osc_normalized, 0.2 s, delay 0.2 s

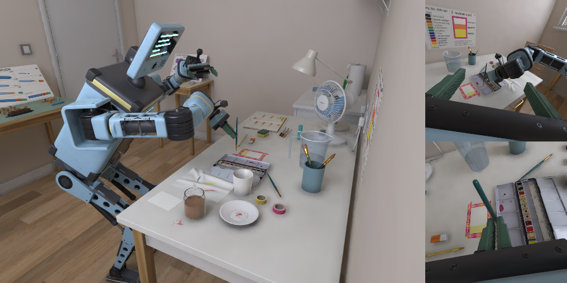R 591 0 120, 71 -12 -69, -23 -97 -6, 6. L 418 236 342, 48 -86 -19, -88 -48 -6, 110. Base. Camera 674 -1133 573, -14 91 -39, 99 15 -1

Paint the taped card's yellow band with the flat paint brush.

[0.046, 0.034, -0.085, 0.028, -0.015, -0.029, 1.00, 0.000, 0.000, 0.000, 0.000, 0.000, 0.000, -1.00, 0.000, 0.000, 0.000]
